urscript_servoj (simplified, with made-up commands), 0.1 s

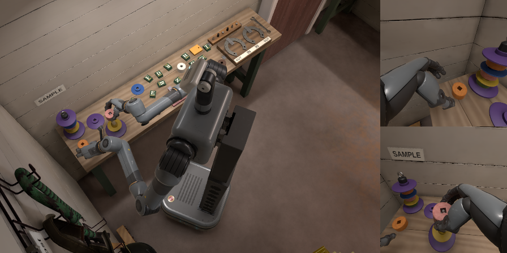R joints 19 24 -57 109 -17 -82 120, 536 -6 186, 37 41 -83, 74 -67 0, 48, tips 17 13 124, 26 77 124, 6 78 124, -14 43 57. L joints 9 33 -43 99 -18 -65 127, 586 185 110, 48 -32 -82, -55 -84 0, 68, tips 17 -4 124, 27 -89 125, 6 -89 125, -13 -40 67. Torso joints 836. Base. Camera -88 600 1685, 13 -42 -90, -93 -37 4
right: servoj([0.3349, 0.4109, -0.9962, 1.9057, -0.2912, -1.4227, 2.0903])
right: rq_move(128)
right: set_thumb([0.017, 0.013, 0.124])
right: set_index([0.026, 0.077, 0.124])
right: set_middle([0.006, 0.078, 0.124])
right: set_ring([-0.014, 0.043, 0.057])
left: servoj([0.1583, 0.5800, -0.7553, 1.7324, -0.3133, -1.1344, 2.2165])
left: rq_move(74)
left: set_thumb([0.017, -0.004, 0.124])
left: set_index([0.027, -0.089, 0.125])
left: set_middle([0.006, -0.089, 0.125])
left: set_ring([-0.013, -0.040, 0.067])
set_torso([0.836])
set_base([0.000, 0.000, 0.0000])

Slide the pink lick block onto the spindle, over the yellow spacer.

right: servoj([0.3084, 0.4044, -1.0159, 1.8309, -0.3301, -1.3476, 2.1306])
right: rq_move(167)
right: set_thumb([0.019, 0.035, 0.121])
right: set_index([0.025, 0.066, 0.123])
right: set_middle([0.006, 0.067, 0.122])
left: set_index([0.028, -0.089, 0.125])
left: set_ring([-0.013, -0.040, 0.066])
set_base([0.000, 0.000, 0.0004])
